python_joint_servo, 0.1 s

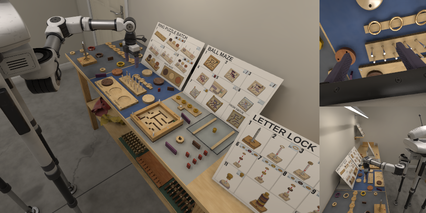R joints -65 103 88 99 76 91 144, 733 124 113, -1 0 -100, 2 -100 0, 92. Torso joints 612. Base. Camera 181 -800 696, 49 57 -66, 78 -63 4
arm.servo_j([-1.131, 1.802, 1.528, 1.731, 1.325, 1.584, 2.513])
arm.gripper.move(0.092)
torso.move(0.612)
base.move(0.000, 0.000, 0.000)

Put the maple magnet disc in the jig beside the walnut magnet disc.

arm.servo_j([-0.980, 1.784, 1.565, 1.519, 1.355, 1.593, 2.604])
